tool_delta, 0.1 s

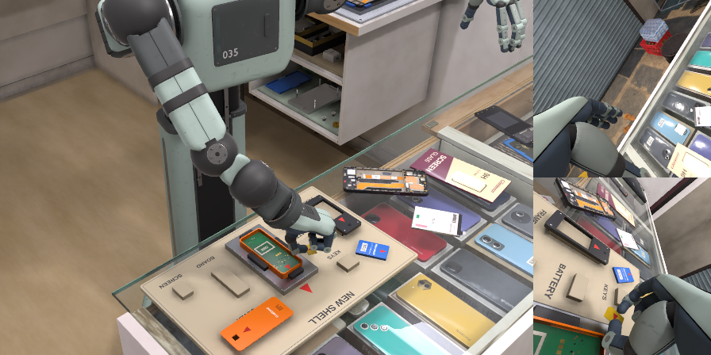R 76 774 813, 3 100 0, 96 -3 27, 4, tips 15 26 90, 16 50 92, 5 37 55, -8 35 50. L 372 501 1059, 0 100 0, -50 0 87, 81, tips 13 10 103, 18 -89 104, 3 -89 105, -11 -90 102. Base. Camera 818, 0 61 80, 100 0 0

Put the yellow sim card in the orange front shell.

R509489500499500464496t500504499i500497498m500499501r500500500 L500500500 B500500500
